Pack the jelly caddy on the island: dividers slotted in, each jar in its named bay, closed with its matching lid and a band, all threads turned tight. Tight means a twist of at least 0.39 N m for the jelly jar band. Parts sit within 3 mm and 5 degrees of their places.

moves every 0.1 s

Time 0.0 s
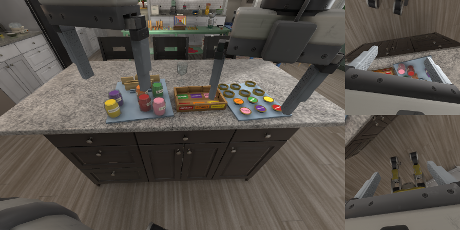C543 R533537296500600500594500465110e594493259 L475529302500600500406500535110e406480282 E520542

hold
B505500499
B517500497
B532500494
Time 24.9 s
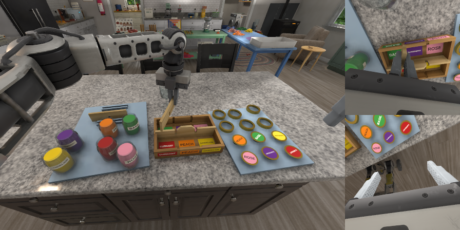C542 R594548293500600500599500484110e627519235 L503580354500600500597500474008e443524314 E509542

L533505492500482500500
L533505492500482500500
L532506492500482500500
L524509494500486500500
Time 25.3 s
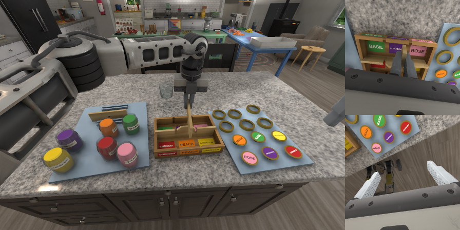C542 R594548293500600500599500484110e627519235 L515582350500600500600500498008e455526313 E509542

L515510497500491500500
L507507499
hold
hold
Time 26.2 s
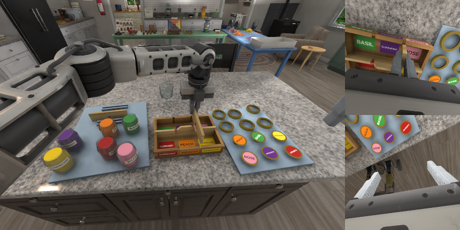C542 R594548293500600500599500484110e627519235 L521588349500600502600500509008e458528313 E509542

L500509500501500500500
L499506500
hold
L500501499
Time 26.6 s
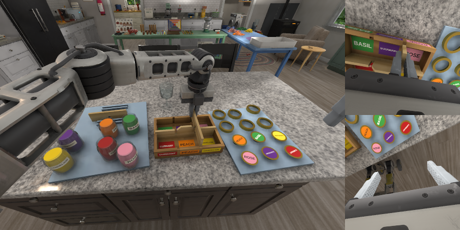C542 R594548293500600500599500484110e627519235 L521591349500600503600500510008e458530313 E509542

hold
L500501499
L500502499499500500500
L500504500498500500500
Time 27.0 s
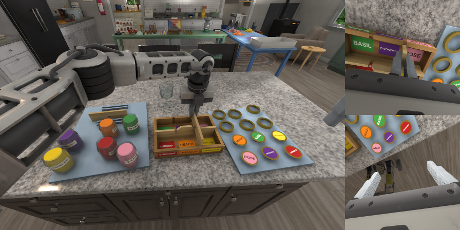C542 R594548293500600500599500484110e627519235 L521592349500600502600500510008e458530313 E509542

L500505500498500500500
L500504500498500500500
L500502500
hold
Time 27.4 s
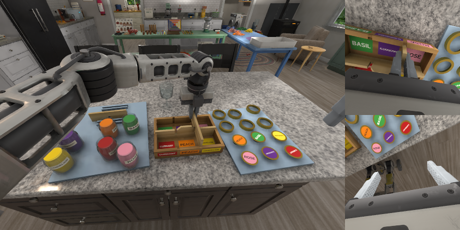C542 R594548293500600500599500484110e627519235 L521593349500600500600500510008e459531313 E509542

hold
L500503500
L500506500
L500508501
L501507501
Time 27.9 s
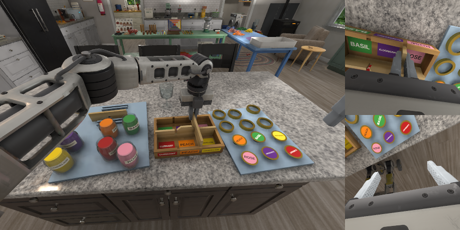C542 R594548293500600500599500484110e627519235 L521595349500600500600500510008e459532313 E509542

hold
L500501500
hold
hold
L500505500
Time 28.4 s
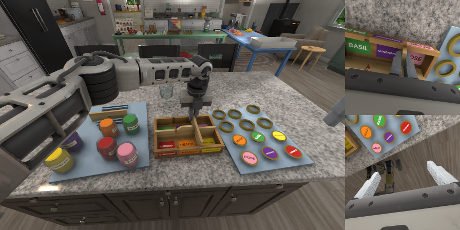C542 R594548293500600500599500484110e627519235 L521596349500600500600500510008e459533313 E509542

L500511500
L500511500
L500508500
hold
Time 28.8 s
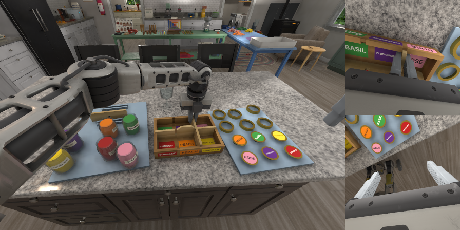C542 R594548293500600500599500484110e627519235 L521600349500600500600500510008e460535312 E509542

L500502500500500500513
hold
hold
hold
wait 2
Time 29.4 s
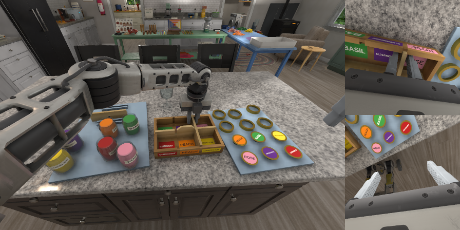C542 R594548293500600500599500484110e627519235 L521601349500600500600500510021e460535313 E509542

L500492500
L499483500
L493476500500503500500
L485473501500507500500
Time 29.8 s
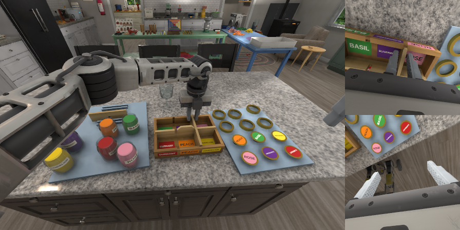C542 R594548293500600500599500484110e627519235 L520595349500600500600500508021e458532313 E509542

L475479503500512500500
L467488504500516500500
L464493504499518500500
L464494504500519500500e466494499
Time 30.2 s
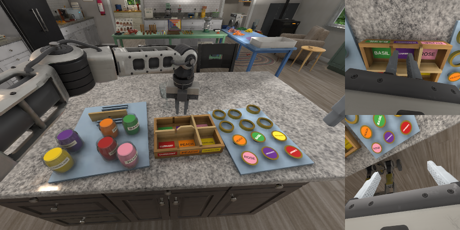C542 R594548293500600500599500484110e627519235 L507588351500600500599500486021e445528314 E509542

L464494504500518500500e469492498
L463495504500518500500e468494496
L463494504500518500500e469497495
L463494504499518501500
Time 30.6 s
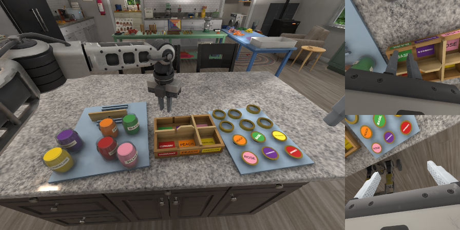C542 R594548293500600500599500484110e627519235 L491586352500600501591500459021e431526312 E509542

L464494504500518501500
L464495504500518500500
L464495504500518500500
L464495504500518500500
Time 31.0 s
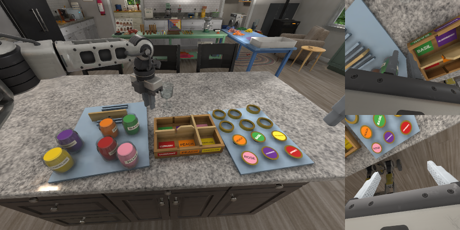C542 R594548293500600500599500484110e627519235 L475583354500600500577500436021e419525309 E509542

L464496504500518500500
L463497505500518500500
L463499504500519501500
L463501504500519501500
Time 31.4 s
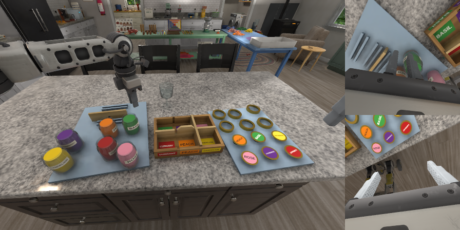C542 R594548293500600500599500484110e627519235 L459582356500600501557500418021e409526304 E509542

L464503504499518500500
L464504504499518500500
L464505504500518500500
L465506504501517500500
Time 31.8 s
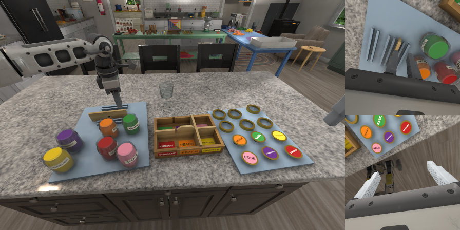C542 R594548293500600500599500484110e627519235 L444583358500600500532500405021e401527299 E509542

L471505503500514500500
L480504502500510501500
L490502501500506501500
hold
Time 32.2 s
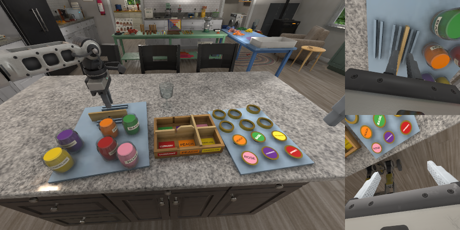C542 R594548293500600500599500484110e627519235 L434585359500600500517500401021e398528297 E509542

hold
hold
L501507501
L501515501
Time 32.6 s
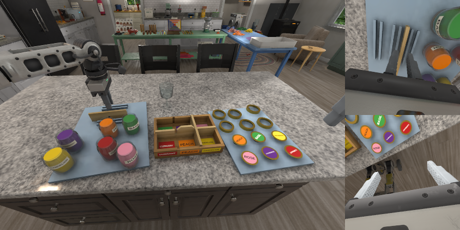C542 R594548293500600500599500484110e627519235 L434587359500600500517500401021e398529297 E509542

L500524500
L500528500e501508501
L500525500e501506501
L500519500e501505501
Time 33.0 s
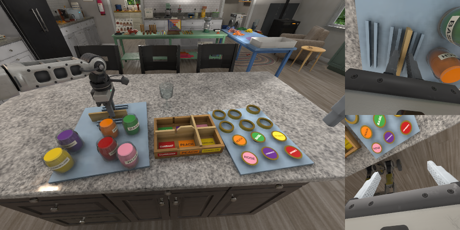C542 R594548293500600500599500484110e627519235 L435598359500600500517500401021e398532298 E509542

L500510500
hold
L500500500
L500500500500500500479
